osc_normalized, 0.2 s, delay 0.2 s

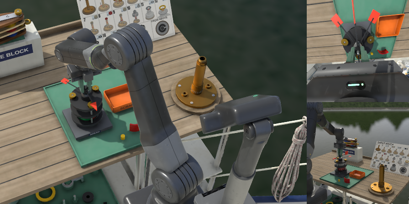R 576 88 199, 0 0 -100, -1 -100 0, 17. Base. Camera -601 515 1580, 56 -34 -76, -46 -89 6

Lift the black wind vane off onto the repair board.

[-0.006, 0.002, 0.113, 0.000, 0.000, 0.000, 1.00, 0.000, 0.000, 0.000]
